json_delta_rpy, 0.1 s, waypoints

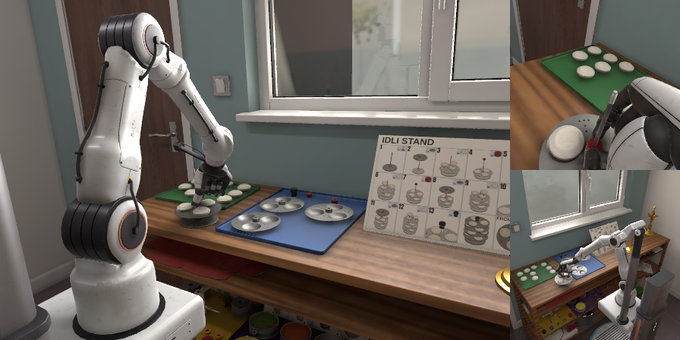R 581 258 881, -17 34 -92, 90 44 0, 6, tips 25 47 154, 26 84 157, 9 64 89, -14 61 79, -31 59 72. Base. Camera -337 -601 1312, 80 54 -25, 54 -84 -6

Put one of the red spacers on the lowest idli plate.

{"arm": {"position": {"x": 0.9, "y": -0.1, "z": -3.0}, "rotation": {"roll": -0.1, "pitch": 0.2, "yaw": -0.6}, "grip": 0.00, "thumb": {"thumb_x": 0.5, "thumb_y": 7.0, "thumb_z": -2.8}, "index": {"index_x": 1.1, "index_y": -7.0, "index_z": -3.1}, "middle": {"middle_x": 0.0, "middle_y": -0.5, "middle_z": 0.1}, "ring": {"ring_x": -0.4, "ring_y": -0.4, "ring_z": 0.2}, "little": {"little_x": 0.5, "little_y": 0.0, "little_z": 0.1}}}
